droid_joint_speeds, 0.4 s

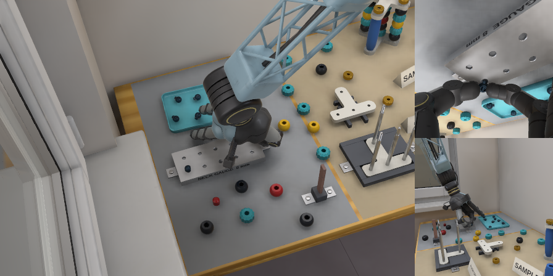R joints -13 43 28 113 -75 40 40, 656 302 805, 37 -17 -91, 53 85 5, 8, tips 0 -18 158, 30 113 166, 0 13 160, -30 113 167. Torso joints 447. Base. Camera -47 462 1715, 62 -6 -78, -19 -98 -8

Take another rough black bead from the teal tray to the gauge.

[0.00, 0.00, 0.00, 0.00, 0.00, 0.00, 0.00, 0.96, 0.000, -0.004, 0.002, 0.000, -0.009, 0.008, 0.000, 0.009, 0.003, 0.000, -0.009, 0.008, 0.000, 0.000, 0.000, 0.000]
